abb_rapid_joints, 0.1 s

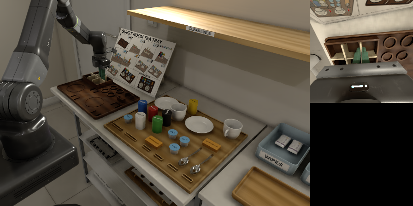R joints -33 55 70 0 55 39, 590 271 901, 0 0 -100, -10 -100 0, 4. Torso joints 508. Base. Camera -119 -700 1459, 66 54 -52, 65 -76 4
MoveAbsJ [-33.4,55.4,70.0,-0.1,54.6,39.0], vmax, fine, tool0;
g_MoveTo 4.0;
Set_torso [508.0];
Set_base [0.0,0.0,0.0];

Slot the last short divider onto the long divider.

MoveAbsJ [-33.4,55.5,69.9,-0.1,54.6,39.0], vmax, fine, tool0;
g_MoveTo 15.0;
Set_base [0.1,-0.1,0.0];
